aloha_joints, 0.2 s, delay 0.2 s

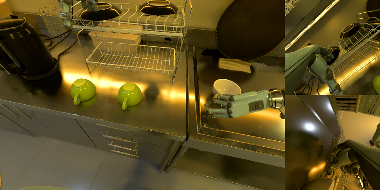R joints 28 56 -13 86 115 -78 -148, 518 -210 23, 76 38 -53, -56 80 -22, 27, tips 16 67 126, 26 111 127, 7 111 127, -9 63 72, -20 61 62. L joints 57 82 -3 122 76 -97 46, 495 270 328, 0 0 -100, -100 0 0, 108, tips 16 -23 126, 25 -155 127, 6 -155 127, -11 -156 122, -28 -156 103. Torso joints 353. Camera 133 17 457, 63 14 -76, 22 -98 0
[1.000, 1.425, -0.058, 2.123, 1.321, -1.686, 0.801, 1.00, 0.016, -0.023, 0.126, 0.025, -0.155, 0.127, 0.006, -0.155, 0.127, -0.011, -0.156, 0.122, -0.028, -0.156, 0.103, 0.482, 0.981, -0.222, 1.503, 1.999, -1.368, -2.579, 0.25, 0.016, 0.067, 0.126, 0.026, 0.111, 0.127, 0.007, 0.111, 0.127, -0.009, 0.063, 0.072, -0.020, 0.061, 0.062, 0.353]

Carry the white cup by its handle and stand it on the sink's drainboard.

[0.999, 1.426, -0.057, 2.123, 1.321, -1.686, 0.801, 1.00, 0.016, -0.023, 0.126, 0.025, -0.155, 0.127, 0.006, -0.155, 0.127, -0.011, -0.156, 0.122, -0.028, -0.156, 0.103, 0.363, 1.067, -0.122, 1.644, 2.059, -1.371, -2.534, 0.25, 0.016, 0.067, 0.126, 0.026, 0.111, 0.127, 0.007, 0.111, 0.127, -0.009, 0.063, 0.072, -0.020, 0.061, 0.062, 0.354]
